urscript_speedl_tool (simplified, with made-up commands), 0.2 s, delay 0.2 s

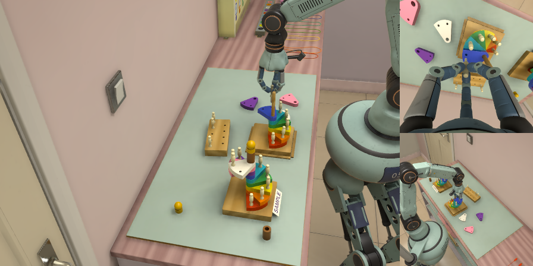R 196 775 1209, 0 100 0, -46 0 -89, 6, tips 0 -11 146, 8 5 146, -11 6 146. Base. Camera 978, -4 62 79, 100 7 0

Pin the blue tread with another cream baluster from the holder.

speedl(in_tool([0.004, 0.002, 0.052, 0.00, 0.00, 0.00]), a=5)
rq_move(255)
set_thumb([0.000, 0.000, 0.000])
set_index([0.000, 0.000, 0.000])
set_middle([0.000, 0.000, 0.000])
set_base([0.000, 0.000, 0.00])
